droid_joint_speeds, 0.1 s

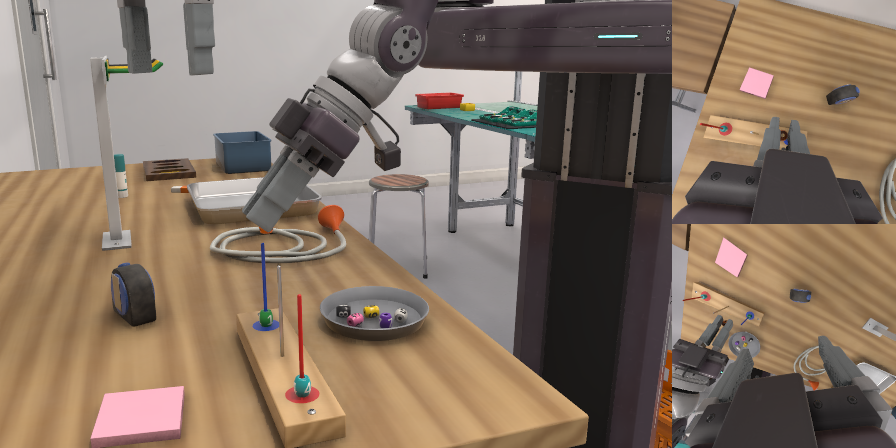R joints 21 24 23 88 0 44 -21, 452 -341 317, 0 0 -100, 0 -100 0, 94. L joints -45 48 35 74 21 -17 -13, 472 -191 167, 51 -37 -77, -59 -81 0, 15. Torso joints 840. Camera 960 262 344, -78 -57 -28, -59 81 -1

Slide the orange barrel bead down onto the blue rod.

[-0.02, 0.01, 0.00, -0.01, -0.01, 0.01, 0.02, 0.00, -0.13, 0.25, -0.03, -0.15, 0.14, -0.08, -0.02, 1.00, 0.000]
